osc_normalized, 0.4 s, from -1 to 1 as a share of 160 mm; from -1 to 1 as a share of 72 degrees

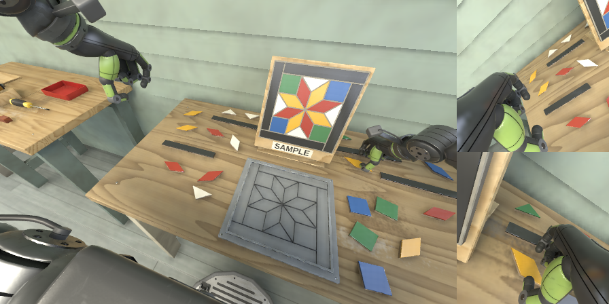R 602 -273 24, 1 12 -99, 100 -7 0, 26, tips 16 18 106, 16 76 107, 7 43 74, -10 40 66, -22 39 60. L 363 338 282, 0 0 -100, -100 0 0, 28, tips 16 -17 107, 16 -77 107, 6 -43 74, -10 -40 66, -22 -39 60. Base. Camera 97 27 476, 64 23 -73, 33 -94 0

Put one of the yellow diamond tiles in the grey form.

[0.016, 0.002, -0.170, 0.000, 0.001, 0.007, 0.45, 0.000, 0.000, 0.000, 0.000, 0.000, 0.000, 0.000, 0.000, 0.000, 0.000, 0.000, 0.000, 0.000, 0.000, 0.000, 0.000, 0.000, 0.000, 0.000, 0.000, 0.000, 0.42, 0.000, 0.000, 0.000, 0.000, 0.000, 0.000, 0.000, 0.000, 0.000, 0.000, 0.000, 0.000, 0.000, 0.000, 0.000, 0.000, 0.000, 0.000]
